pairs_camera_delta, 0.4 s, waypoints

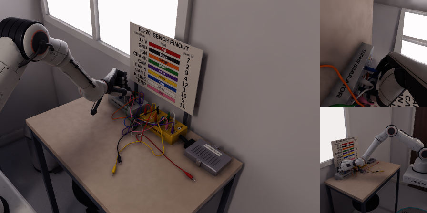R -142 -83 1331, 80 15 59, -44 -53 73, 3, tips 25 49 155, 26 84 157, 9 61 101, -14 59 89, -30 56 81. Base. Camera 778, 6 -82 -57

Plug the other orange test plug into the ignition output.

position x=+2 y=-6 z=-3 rotation rx=-2.1 ry=-3.1 rz=+4.3 thumb thumb_x=-1 thumb_y=+0 thumb_z=+0 index index_x=-1 index_y=-1 index_z=+0 middle middle_x=+0 middle_y=+0 middle_z=+4 ring ring_x=+0 ring_y=-1 ring_z=+4 little little_x=+0 little_y=+0 little_z=+3 | base forward=+0 left=+0 turn_left=+0.0
